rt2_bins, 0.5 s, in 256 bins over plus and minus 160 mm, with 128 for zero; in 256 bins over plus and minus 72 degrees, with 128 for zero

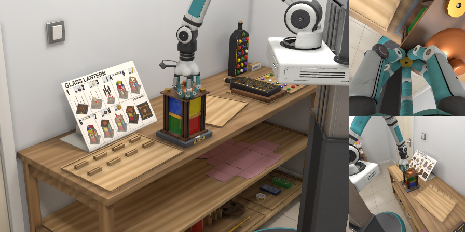R 470 -150 224, 0 0 -100, -86 -52 0, 19, tips 0 -18 146, 16 -5 145, 10 14 146, -11 14 146, -17 -6 146. Base. Camera 449 1872 988, 3 -92 -39, -100 -4 1

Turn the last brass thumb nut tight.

0 128 128 128 128 128 64 220 128 120 132 138 124 133 134 138 134 122 138 134 117 125 134 128 128 128
